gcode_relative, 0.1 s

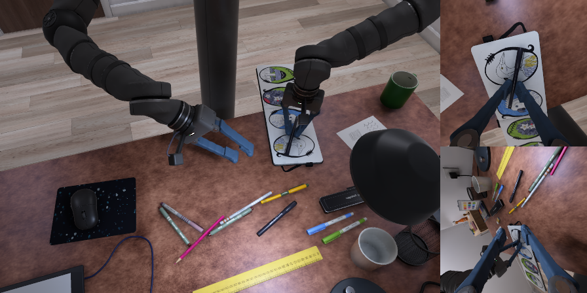R 547 143 142, -5 74 -67, -3 -67 -74, 36. L 367 286 25, 0 0 -100, -19 -98 0, 8. Camera 979 165 772, -57 -9 -82, -15 99 -1

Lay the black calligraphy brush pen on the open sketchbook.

T2 G91 G1 X0.0 Y0.0 Z0.0 A0.0 B0.0 C0.0 S25.9
